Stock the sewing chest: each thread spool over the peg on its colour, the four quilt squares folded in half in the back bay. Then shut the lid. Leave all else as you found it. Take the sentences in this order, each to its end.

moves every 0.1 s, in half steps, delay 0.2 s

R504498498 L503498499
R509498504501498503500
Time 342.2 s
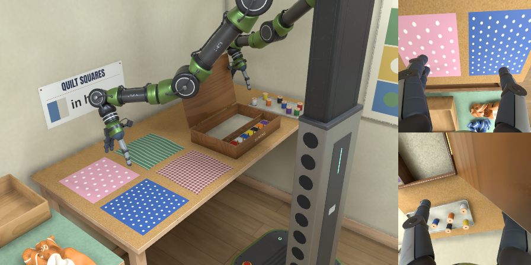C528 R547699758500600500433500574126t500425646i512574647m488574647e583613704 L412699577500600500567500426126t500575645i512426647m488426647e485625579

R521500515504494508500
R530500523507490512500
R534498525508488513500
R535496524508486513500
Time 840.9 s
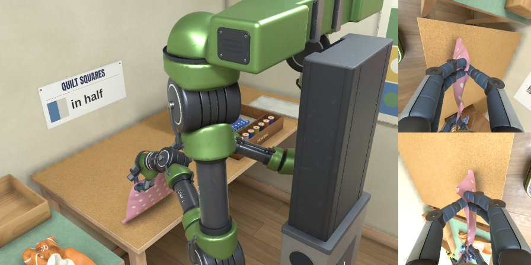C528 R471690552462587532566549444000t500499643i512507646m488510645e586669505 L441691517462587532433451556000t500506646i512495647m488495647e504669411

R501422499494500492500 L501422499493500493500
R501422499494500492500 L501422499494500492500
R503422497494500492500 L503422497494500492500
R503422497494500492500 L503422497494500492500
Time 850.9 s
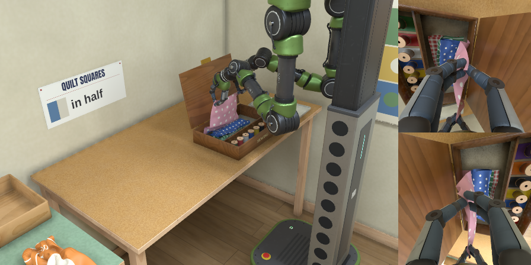C528 R544690712479596518573528438000t500499643i512507646m488510644e648670670 L514691677479596518427472562000t500506646i512495647m488496647e574670583

R526532478 L526532478496500496500
R527532479496500496500 L526532478497500494500
R527532479496500496500 L526532478497500494500
R529532477495500493500 L527532476495500493500
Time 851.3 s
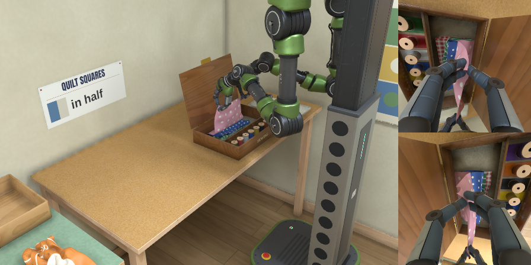C528 R548696709481597517574525437000t500499643i512507646m488510644e653670669 L518696673480597516426474562000t500506646i512495647m488496647e576670578

R526530478495500493500 L526532478494500495500
R523526481495500493500 L523526481494500495500
R519522485496500496500 L519522485
hold
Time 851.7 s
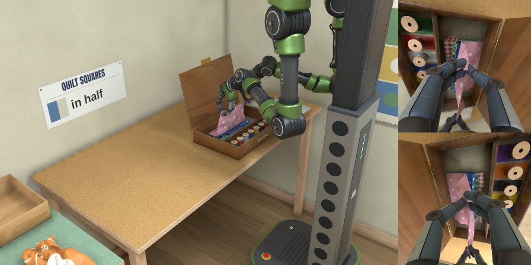C528 R552701705484598514574522437000t500499643i512507646m488510644e657669668 L522701670484598514425478563000t500506646i512495647m488496647e578669574

hold
R503502497
hold
hold
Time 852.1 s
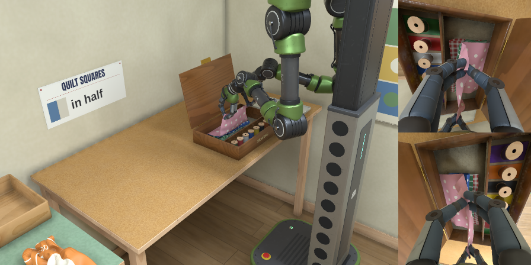C528 R555704703485598513575519436000t500499643i512507646m488510644e659669668 L524704668485598512425481563000t500506646i512495647m488496647e578669572

hold
hold
hold
L503500500
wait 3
R507506495 L507504495
R511514491 L511510491
R514526488 L512516490
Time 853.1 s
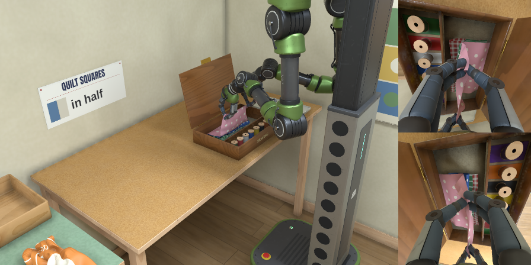C528 R555704703485598513575519436000t500499643i512507646m488510644e659669668 L524704668485598512425481563000t500506646i512495647m488496647e578669572

R512530490 L508518491
R507526495 L496514502
R497516503 L485510513
R485508513 L474504522
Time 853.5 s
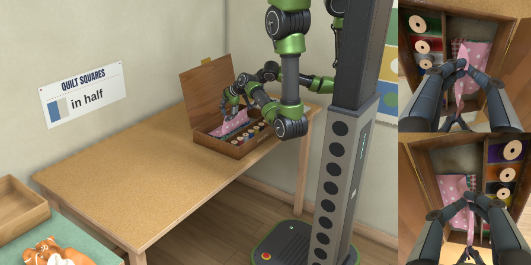C528 R556707702485598513575519436000t500499643i512507646m488510644e661668668 L526706667485598512425481563000t500506646i512495647m488496647e579669570

R473504524 L470504527
R467504527 L467506527
R466506528 L469510526
R469508526501500501500 L471514523501500501500
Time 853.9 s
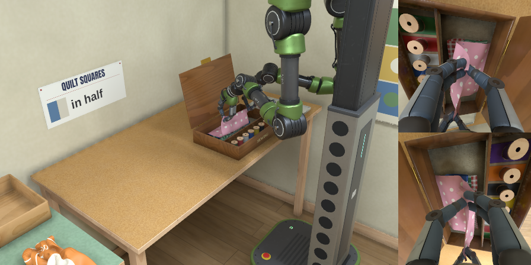C528 R554710704485598512575519436000t500499643i512507646m488510644e660669668 L523708670485598512425481563000t500506646i512495647m488496647e578669574

R471512525 L474516520
R473516524 L477518519503500503500
R474520522503500503500 L477520519503500503500
R475522521 L478522518503500503500
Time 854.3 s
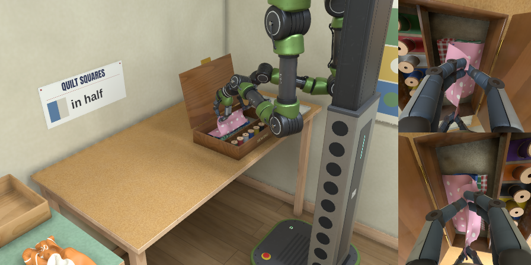C528 R549711708485598513575520436000t500499643i512507646m488510644e654670668 L517710674485598513425480563000t500506646i512495647m488496647e576670579

R477524519504500504500 L478524518503500503500
R478526518 L480526517504500504500
R478528518504500504500 L482530516
R482530516503500506500 L485532513503500506500
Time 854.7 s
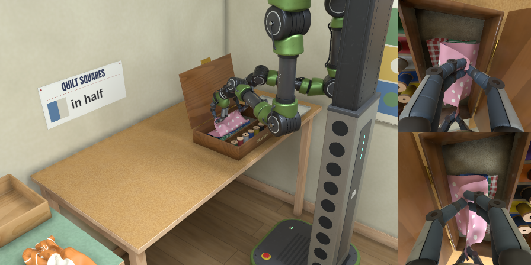C528 R544715712484598514574522437000t500499643i512507646m488510644e649670669 L513714678484598514425478563000t500506646i512495647m488496647e574670582

R485534513503500506500 L486532512503500506500
R488536510503500506500 L489532509503500506500
R489536509504500504500 L490532508504500504500
R490530508504498504500 L493530505504500504500
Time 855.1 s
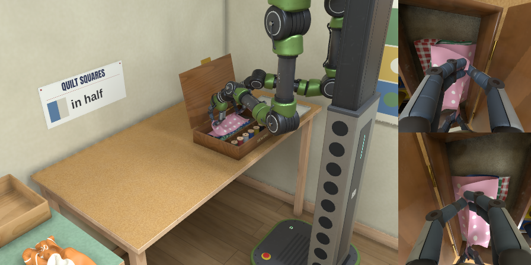C528 R541720715482597516574524437000t500499643i512507646m488510644e647670670 L511719680482597516426476563000t500506646i512495647m488496647e574670584

R493524505 L496524504
R497516503t500511495 L499516501
R500508500500500503500
hold
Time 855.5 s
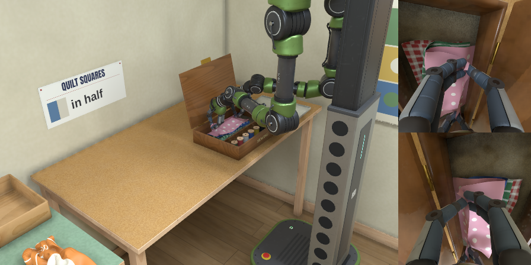C528 R539725716480596518574527438000t500499643i512507646m488510644e646670670 L509724681479596518426473562000t500506646i512495647m488496647e573670584

hold
hold
hold
hold
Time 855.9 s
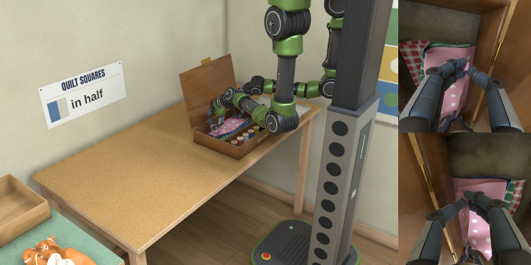C528 R539726717479596518574528438000t500499644i512507646m488510645e646670670 L509725682479596518427473562000t500506646i512495647m488496647e573670584

R501498501
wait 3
Ri500487495 L501498499501500501500
R501498499501500501500t500503497i500494497m500498499 Lt500491494i500506496m500506496
R501496499503500503500t500489501i500505499m500506501 L501496499503500503500t500505498i500493499m500493499
R501496499504500504500t500480502i500513500m500511502 L500496500503500506500t500515500i500485500m500484500
R500494500506500505500t500480502i500515500m500512502 L500494500505500507500t500516500i500484500m500483500
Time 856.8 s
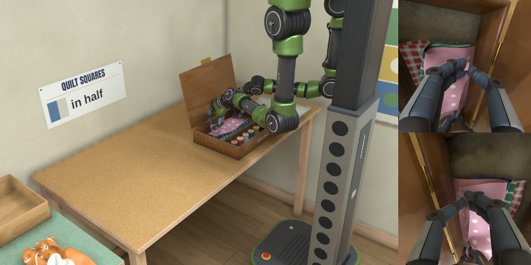C528 R539726717478596518573528438000t500498643i512507646m488510645e646670670 L509725682479596518427472562000t500507645i512495647m488495646e573670584

R500494500506500505500i500511501m500507501 L500494500505500507500t500512501m500488501
R500494500505500507500t500495500i500505500 L500494500506500505500t500505500i500495500m500495500
R500492500505500507500 L500494500506500505500
R500492500505500507500 L500492500506500505500
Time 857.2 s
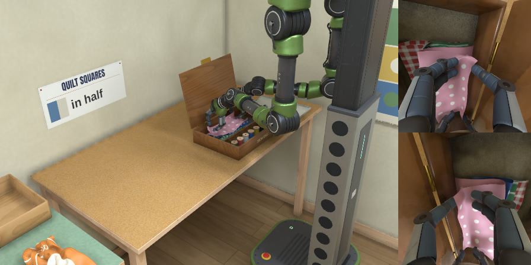C528 R539725717476595521573532439026t500478645i512521646m488521646e647670670 L509724682476595520428468561025t500522645i512479646m488479646e574670583

R499490501506500505500 L500492500505500507500
R499492501504500504500 L500492500
R499492501504500504500 L500494500504500504500
hold
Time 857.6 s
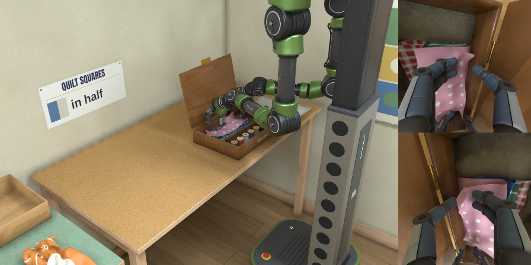C528 R538724717473593523571536440027t500477645i512521646m488521646e649670669 L508723682473593523429464560027t500523645i512479646m488479646e575670582

L501496499501500501500
hold
R501498499
hold
